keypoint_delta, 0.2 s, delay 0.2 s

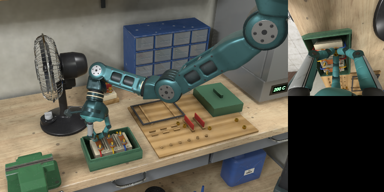R -163 758 930, 0 100 0, 27 0 96, 9, tips 0 -12 152, 11 6 150, -12 7 151. Base. Camera 833, 1 53 85, 100 -2 0

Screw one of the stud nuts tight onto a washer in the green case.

R501499500484500503516500495t500499500i501500500m499500500 B500500500
